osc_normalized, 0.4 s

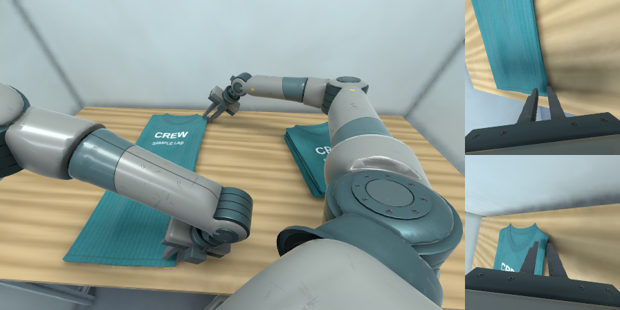R 753 -475 31, 61 26 -75, -54 -55 -63, 23. L 326 -52 34, 38 39 -84, -58 -60 -55, 23. Base. Head -42 45. Camera 115 -58 538, 52 -47 -71, -67 -74 0

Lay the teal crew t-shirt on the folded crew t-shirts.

[-0.076, -0.025, 0.113, -0.063, 0.068, -0.007, 0.61, -0.033, -0.045, 0.117, -0.106, 0.100, -0.008, 0.60, 0.000, 0.000, 0.000, 0.000, 0.000]
